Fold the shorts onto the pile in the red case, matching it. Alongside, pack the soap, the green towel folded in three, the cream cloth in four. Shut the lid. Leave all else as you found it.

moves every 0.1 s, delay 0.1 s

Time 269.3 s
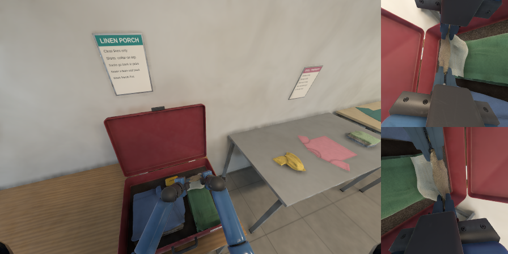C538 R520695361479575563477433571008e553661246 L497695354537564568516567428008e447661239 E500538

R506506481 L506507480
R506508480 L507508480
R506510480499500500500 L507509480499501500500
R506511481498500500500 L506510480498501499500
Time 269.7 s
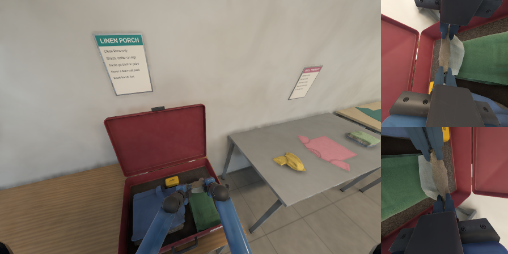C538 R523698352479574563477433571008e555661237 L500698345537564568516568428008e444661232 E500538

R506512481497500499500 L506512482498500499500
R506513482497500499500 L505514482497500499500
R505514483496500499500 L505514483496500499500
R505515485495500498500 L505515484495500499500
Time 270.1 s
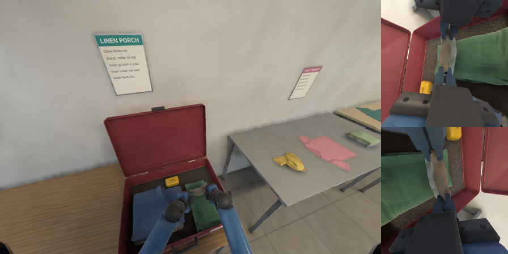C538 R526703345480577560476437574008e557661231 L503703337538566565517564425008e441661229 E500538

R505516486494500498500 L505516486494500498500
R504516487493500498500 L504516487493500497500
R503515488492501497500 L503516488492500497500
R503514489492500497500 L503514490492501498500
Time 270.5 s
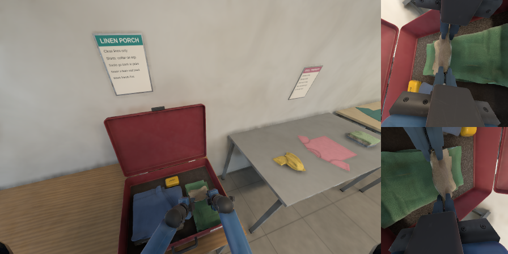C538 R528709338482583553474444579008e557661230 L505709331540570559519556420008e440660228 E500538

R503512491493500498500 L503512491492501498500
R503510493493500498500 L503510492493500498500
R503509493493500498500 L502508493493500498500
R502507494493500498500 L502507494494500498500
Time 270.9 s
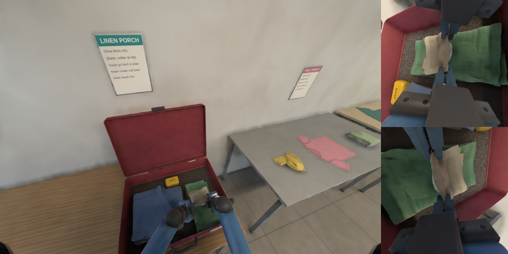C538 R529714335485589544473454584008e557661232 L506714327543575551520547414008e441661229 E500538

R501505496 L501504496496500499500
R500502499498500499500
L500501500
hold
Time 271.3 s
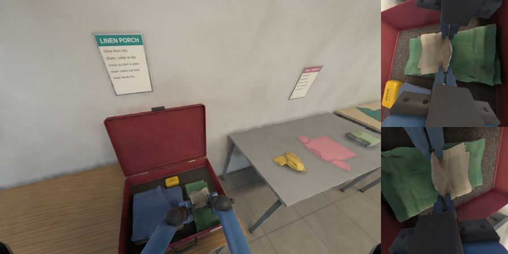C538 R529715333487591539472459587008e556661233 L506715326544577547521543412008e441661229 E500538

R500501500500500500509 L500501500500500500510
L501501500
R500501499500500500513 L501502499499500500514
R501500497 L501501497
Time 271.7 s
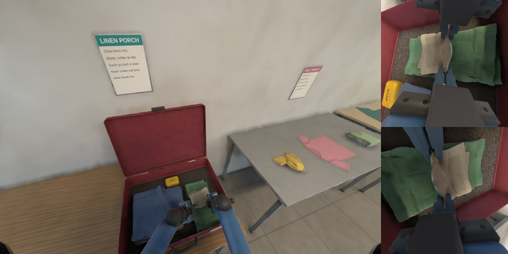C538 R529715333487591539472458587020e556661233 L506716326544576547521543412008e441661229 E500538

R501499496500500500505 L501499495500500500519
R502497494 L502496494
R502495492500500500504 L502494493500500500504
R503492491 L503491491
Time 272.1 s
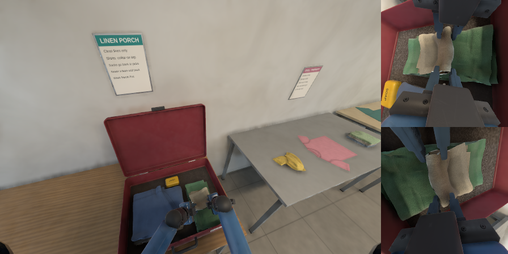C538 R530714331487591539472459587030e557661230 L507714324544577547521543412031e440660228 E500538

R503488491 L503489490
R503484491 L503485491
R502480492501500500504 L503480492500500500504
R502475493502500501500 L502474494502500500500
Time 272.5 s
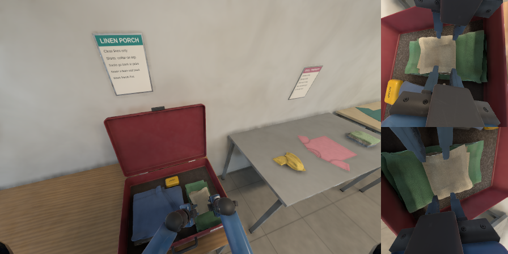C538 R531708328487591540472458586034e558660226 L508708320544577547521542412035e438660226 E500538

R502469496503500501504 L500469496504500501504
R506464500506500502500 L494464495506500502500
R511461503508500503504 L486461495508500503504
R516463504509500503500 L479463494508500503500
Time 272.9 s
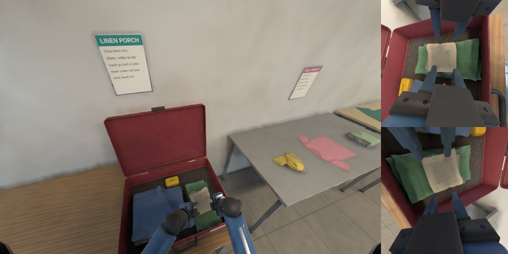C538 R534693326484587546473451583042e558660222 L507693317542574553520549415043e434659222 E500538

R518467505509500502503 L477466493508500502500
R516474505507500502500 L479474494507500502500
R513482505505500501500 L483482495505500502500
R508491504 L490492498503500501500
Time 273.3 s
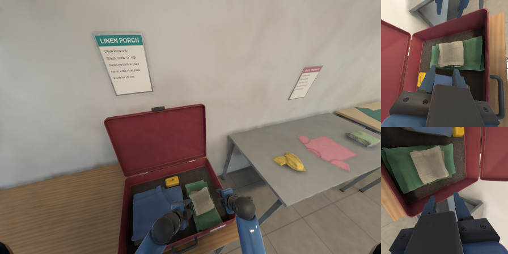C538 R541679329481581556475441577045e555659221 L498680315539569560518559421043e430656214 E500538

L497498500501499500503
hold
L501501500500500500500
hold
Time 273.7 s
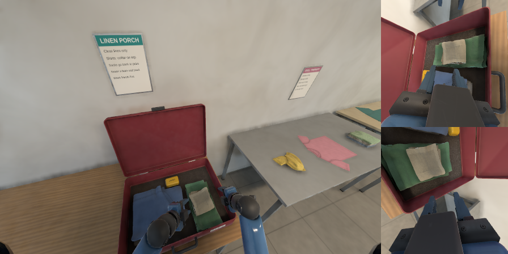C538 R542678329481580557475440576045e555659221 L496678314538569562518560422046e430656213 E500538

hold
hold
R500499500 L500499500
R500493500e500492499 L500493500e500492500
R500485500e500483499 L500486500e500483499
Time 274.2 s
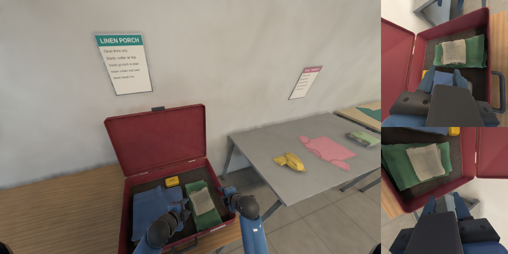C538 R542678329481580557475440576045e555659221 L496678314539569562518560422046e430655214 E500538

R500479500e500478500 L500479500e500478500
R500475499e500479501 L500475500e501479501
R500475499e500479501 L500475500e501480501
R500479500e500480501 L500479500e500480500
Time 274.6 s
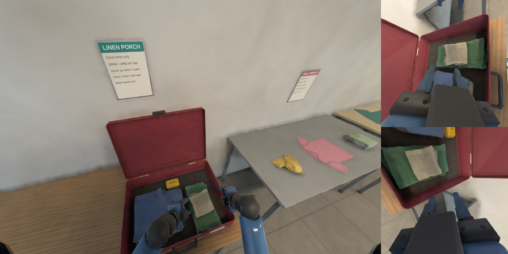C538 R542676329481580557475440576045e555658222 L496677314539569562518560422046e430655214 E500538

R500480501e500480501 L500480500e500480500
R500481501e500480500 L500481500e500479499
R500481500e500479499 L500481500e500479499
R500482499e500479499 L500482499e499479499
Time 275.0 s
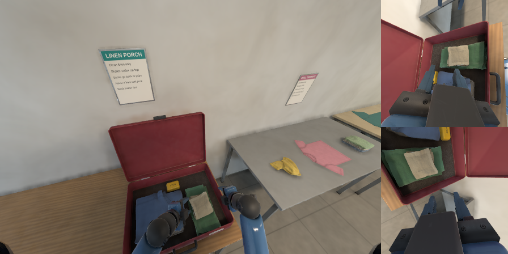C538 R542676329481580557475440576045e555658222 L496676314539569562518560422046e430655214 E500538

R500487500e500479497 L500487499e499479498
R500495500e500487497 L500495500e499487498
hold
hold
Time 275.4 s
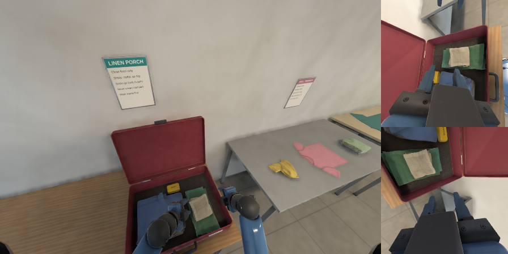C538 R542678329481580557475440576045e555659221 L496679314539569562518560422046e430656214 E500538

hold
hold
B498499499
B490495497
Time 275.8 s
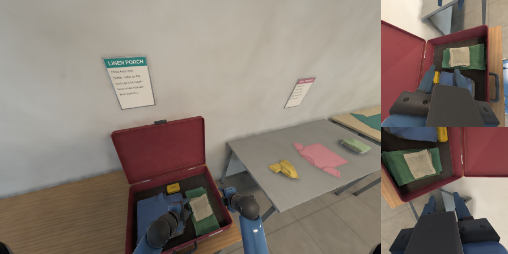C538 R542678329482580557475440576045e555659220 L496678314539569562518560422046e430656213 E500538

L500500499 B479488494
B470481491
B465478490
B464478489
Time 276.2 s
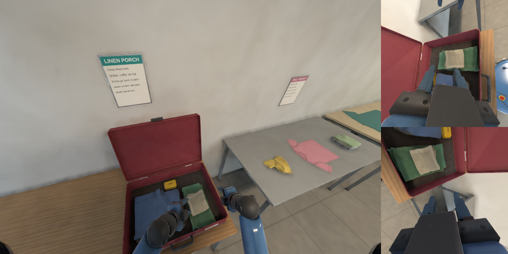C538 R542678329482580557475441576045e556659220 L496678314539569561518560422046e430656212 E500538

B467480490
B475484492
B486491496
hold
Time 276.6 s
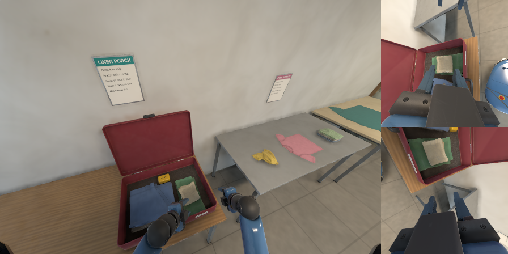C538 R541678330481580557475440576045e554660223 L495678315538568562518560422046e428656216 E500538

hold
hold
hold
hold
